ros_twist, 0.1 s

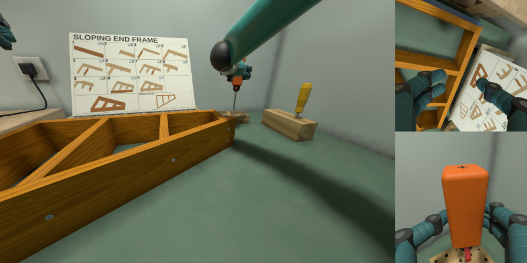R 809 -168 218, 88 -42 -21, -43 -90 0, 35, tips 0 -23 143, 12 29 148, -12 30 148. L 481 353 290, 35 1 -94, 82 49 31, 44, tips 0 31 145, 12 -30 147, -12 -30 147. Base. Head 0 25. Camera 199 0 234, 91 0 -42, 0 -100 0

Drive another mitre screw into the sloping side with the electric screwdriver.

right_twist: {linear: {x: -0.003, y: -0.002, z: -0.020}, angular: {x: 0.00, y: 0.00, z: 0.00}}
right_gripper: {position: 0.020}
right_thumb: {thumb_x: 0.000, thumb_y: 0.000, thumb_z: 0.000}
right_index: {index_x: 0.000, index_y: 0.000, index_z: 0.000}
right_middle: {middle_x: 0.000, middle_y: 0.000, middle_z: 0.000}
left_twist: {linear: {x: 0.000, y: 0.000, z: 0.000}, angular: {x: 0.00, y: 0.00, z: 0.00}}
left_gripper: {position: 0.043}
left_thumb: {thumb_x: 0.000, thumb_y: 0.000, thumb_z: 0.000}
left_index: {index_x: 0.000, index_y: 0.000, index_z: 0.000}
left_middle: {middle_x: 0.000, middle_y: 0.000, middle_z: 0.000}
cmd_vel: {linear: {x: 0.000, y: 0.000}, angular: {z: 0.00}}
head: {pan: 0.00, tilt: 0.00}
